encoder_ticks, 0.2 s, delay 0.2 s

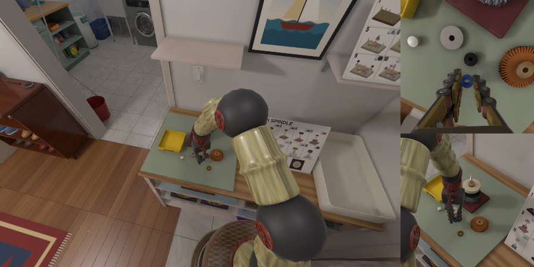R joints -23 22 36 92 -1 30 0, 527 209 891, -1 -1 -100, 40 -92 1, 19. Torso joints 286. Camera 52 197 1769, 60 2 -80, 4 -100 0
1788,2293,2462,3095,2041,2394,2047,19,286

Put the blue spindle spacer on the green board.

1788,2319,2480,3086,2046,2352,2042,12,286
